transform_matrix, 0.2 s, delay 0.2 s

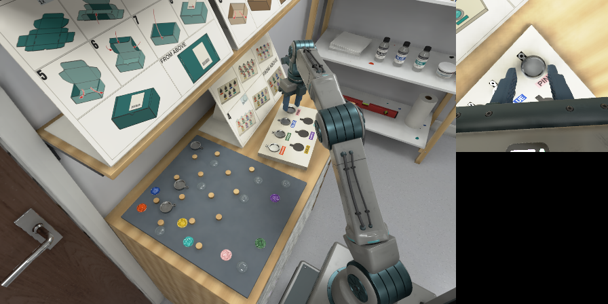R 508 -452 47, 2 1 -100, -48 -88 -1, 44. Base. Camera 219 368 763, 38 -53 -76, -83 -56 -4
matrix: 0.876 -0.483 0.019 0.508 -0.483 -0.876 0.006 -0.452 0.014 -0.014 -1.000 0.047; gripper: 0.044
base: 0.000 0.000 0.000

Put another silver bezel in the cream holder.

matrix: 0.941 -0.338 0.012 0.519 -0.338 -0.941 0.002 -0.376 0.011 -0.005 -1.000 0.054
